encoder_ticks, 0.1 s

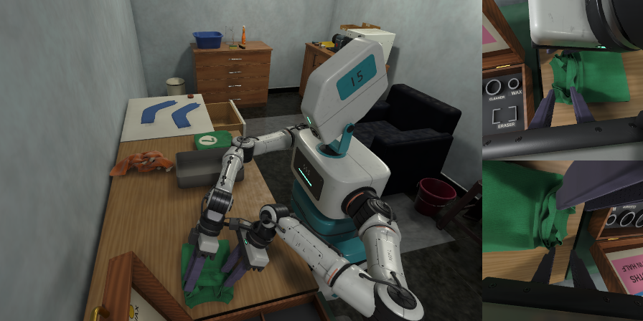R joints 97 -15 -89 52 78 -66 -105, 588 206 859, 43 32 -85, 1 94 35, 34. L joints 111 57 -100 126 77 -79 70, 476 214 858, 47 -1 -88, -3 -100 0, 35. Torso joints 197. Base. Camera 567 648 1592, -22 -78 -58, -97 25 2
3148,1882,1041,2642,2934,1293,858,34,3312,2693,906,3484,2928,1154,2841,35,197,0,0,2048

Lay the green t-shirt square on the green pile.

3184,1895,1050,2648,2955,1222,827,35,3332,2628,933,3462,2965,1124,2876,35,196,0,0,2048
